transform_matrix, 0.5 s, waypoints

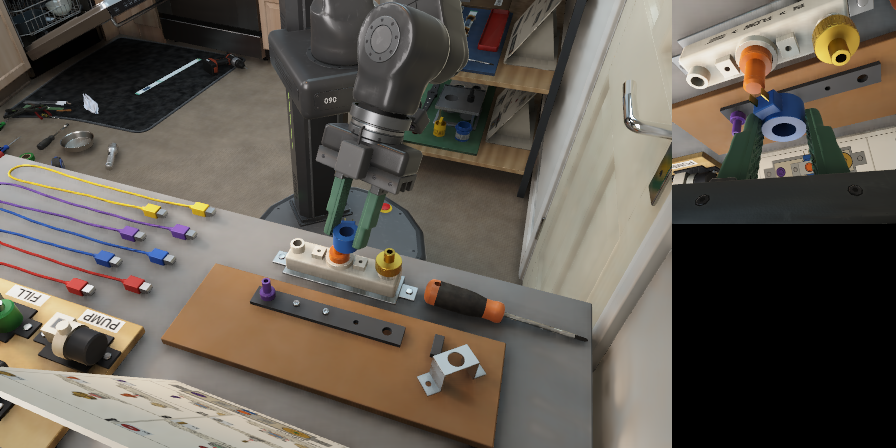R 634 -207 106, 25 -36 -90, 82 57 0, 32. Camera 1055 -367 527, -70 24 -67, 33 94 0
matrix: -0.510 0.824 0.247 0.634 0.741 0.567 -0.361 -0.207 -0.437 -0.002 -0.899 0.106; gripper: 0.032

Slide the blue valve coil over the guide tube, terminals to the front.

matrix: -0.325 0.932 0.158 0.610 0.837 0.361 -0.412 -0.206 -0.441 -0.001 -0.897 0.101; gripper: 0.028
